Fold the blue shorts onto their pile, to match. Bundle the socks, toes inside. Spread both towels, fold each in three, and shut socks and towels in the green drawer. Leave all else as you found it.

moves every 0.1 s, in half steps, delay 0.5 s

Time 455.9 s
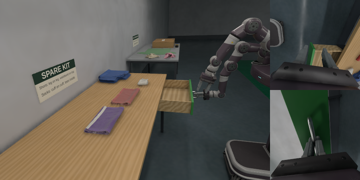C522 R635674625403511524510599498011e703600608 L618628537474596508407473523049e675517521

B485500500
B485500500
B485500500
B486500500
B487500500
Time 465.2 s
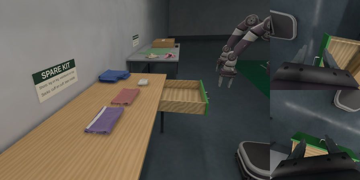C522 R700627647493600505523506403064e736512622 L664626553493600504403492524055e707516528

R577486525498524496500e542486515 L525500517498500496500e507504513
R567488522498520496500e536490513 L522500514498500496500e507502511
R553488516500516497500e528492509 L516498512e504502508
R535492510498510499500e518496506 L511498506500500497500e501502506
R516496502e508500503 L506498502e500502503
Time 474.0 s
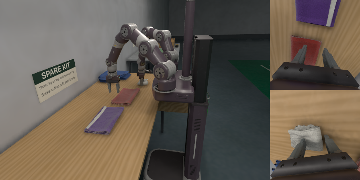C522 R512646647504597524486524404064e525526615 L455626547500600500403500525055e491516519

R501500498
hold
R501500498
R501500498
hold
R501500498
hold
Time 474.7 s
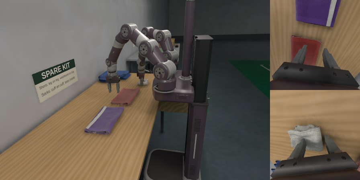C522 R512647647504597524486524404064e525526615 L455626547500600500403500525055e491516519

R503500500500500500494
R502500501
R503498502500500500495
R503498502
R503500502500500500494
R502500504
R502498504500500500494
hold
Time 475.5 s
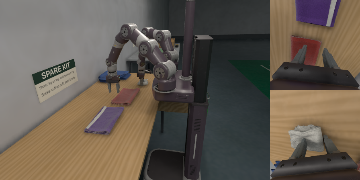C522 R512647647504597524486524404053e525526616 L455626547500600500403500525055e491516519

R502500501499500502494
R502500504
R502500504500500500494
R502500504
R502498504500500500494
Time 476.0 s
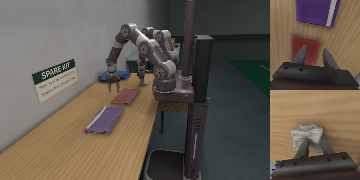C522 R512647649504597524487524404041e525526617 L455626547500600500403500525055e491516519

R502498504
R503500502500500500490
R502502501500500500490
R503502500500500500492
R501502498500500500492
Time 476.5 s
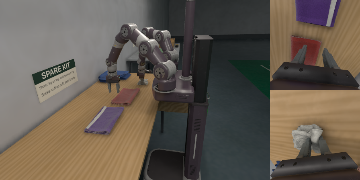C522 R512647650504597524487524404024e525526618 L455626547500600500403500525055e491516519

R501502498500500500494
R501502498500500500494
R501502498500500500494
R501502498500500500494
R501502498500500500495
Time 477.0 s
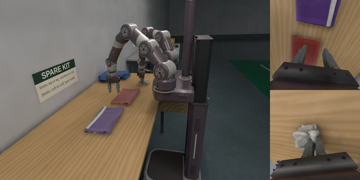C522 R512647651504597524486524404012e525526618 L455626547500600500403500525055e491516519

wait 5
R501500498499500502500
R501496498
R502494501499500502500
R502490501499500502500
R502488501499500502500
R502486501497500500500
R502486501497500500500
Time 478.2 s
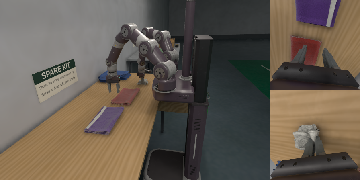C522 R512647651504597524486524404011e526526618 L455626547500600500403500525055e491516519

R503486502
R503486502499500502500
R502488501
R502490501
R502492501
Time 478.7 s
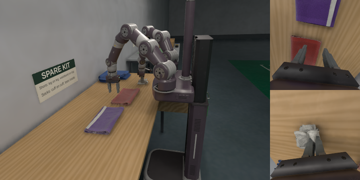C522 R512644652503598522486522403011e526523620 L455626547500600500403500525055e491516519

R501494498
hold
hold
hold
hold
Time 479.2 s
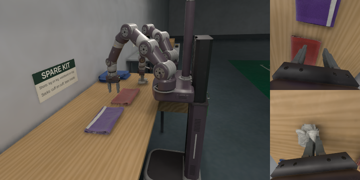C522 R513641653502598521486521403011e527520621 L455626547500600500403500525055e491516519

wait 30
R501494498497500500500
R502492501
R502490504497500500500
R503486505497500500500
R503484505496500499500
R503484505496500499500
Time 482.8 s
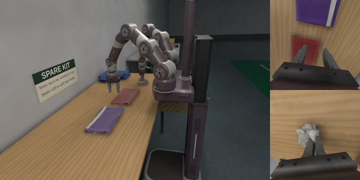C522 R513641652502598520486520403011e527520621 L455626547500600500403500525055e491516519

R505486504494500501500
R503484502494500501500
R502484504
R502482504496500502500
R503484502494500501500
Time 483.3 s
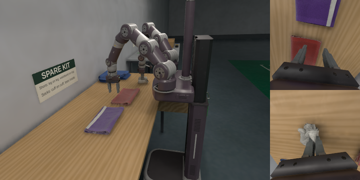C522 R513638654503599516486517402011e527517623 L455626547500600500403500525055e491516519

R503486502494500501500
R502488501
R500490500
hold
R501496498
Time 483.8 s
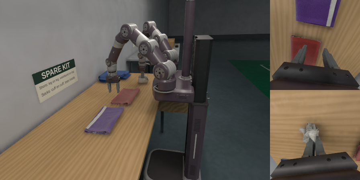C522 R514634655502599511486512402010e530515623 L455626547500600500403500525055e491516519

hold
hold
hold
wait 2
R507488501496500502500
R513476503495502503500
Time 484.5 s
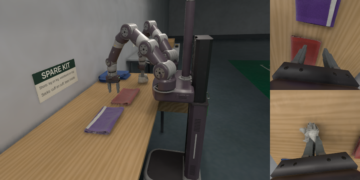C522 R514632656501599510486510401010e531514623 L455626547500600500403500525055e491516519

R518464506493502505500
R524460508492502507500
R536468518495502503500
R549484528497504500500
R555492533
R555494533500502497500
R554492532500502497500
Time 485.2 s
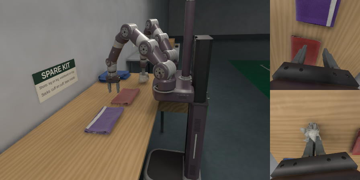C522 R517626658498600505485505401010e536510622 L455626547500600500403500525055e491516519

R554492532500502497500
R555492530500504497500
R555494530
R557496527
R560500521501502498500
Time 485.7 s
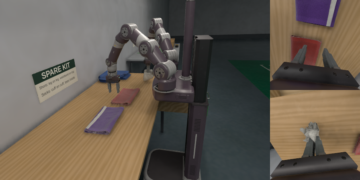C522 R530623667498600503483503402010e545510626 L455626548500600500403500525055e491516519

R562502515
R562502515501502498500
R560502517
R560504517498502499500
R562504518500504497500
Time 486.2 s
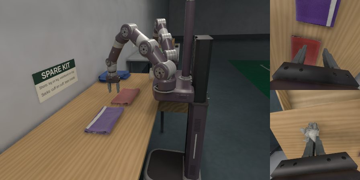C522 R545623675499600503481503402010e553512629 L455626547500600500403500525055e491516519

R562504518501504498500
R560502517
R560506514
R559514508501502498500
R559520506
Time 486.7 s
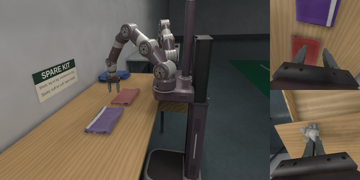C522 R562624680500600502479502402010e562515633 L455626547500600500403500525055e491516519

R559522503
R559522503500502497500
R559524503
R558524504
R556526503
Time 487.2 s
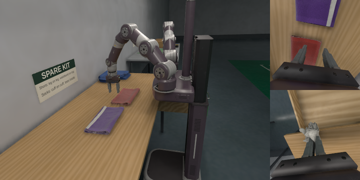C522 R577628684500600503477503403010e571519636 L455626547500600500403500525055e491516519

R550530501501502498500
R538540500
R526550500503502500500
R517556498
R515558497
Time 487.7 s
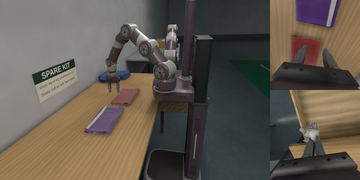C522 R593635685501600502477502403010e581526639 L455626547500600500403500525055e491516519

R515558497504500498500
R512558497
R505556497
R500552497
R500540497503500500500
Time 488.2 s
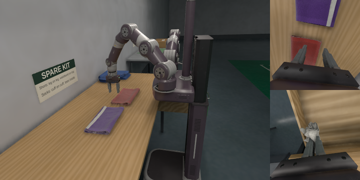C522 R600649686501600503476503403010e586537643 L455626547500600500403500525055e491516519

R501528498504500498500
R500512497
R500502497
hold
hold
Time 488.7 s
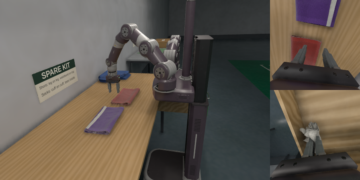C522 R601664686501600505476505403010e588549646 L455626547500600500403500525055e491516519

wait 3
R500498497500502500500
R500500497
R500504497506500499500
R500508497510500497500
R499512494511502496500
R498512493514502495500
R497514488514500495500
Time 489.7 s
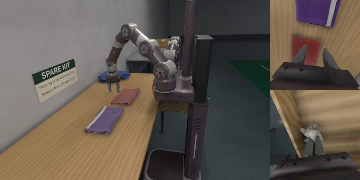C522 R601666685502600506476506403010e588550647 L455626547500600500403500525055e491516519

R497512485514500495500
R495512483514500495500
R495512483515500494500
R496512482515500494500
R496510482514502495500
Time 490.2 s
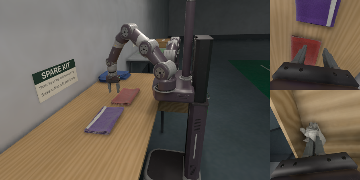C522 R601670684506599516476517404010e588550647 L455626547500600500403500525055e491516519

R496510482512500497500
R496510482514500495500
R495512481514500495500
R495510481514500495500e504516508 Le500502500
R495508481514500495500
